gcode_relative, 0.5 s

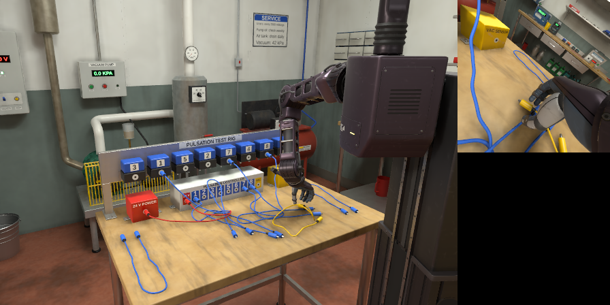R 113 -426 866, 3 -17 -99, -81 -58 8, 28, tips 13 19 104, 18 59 105, 4 60 105, -11 60 102, -23 62 92. Base. Camera 436 759 1414, -4 -96 -28, -100 4 0

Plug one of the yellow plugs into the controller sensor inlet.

G91 G1 X-11.0 Y-29.0 Z-18.4 A6.2 B4.7 C-7.1 S27.9
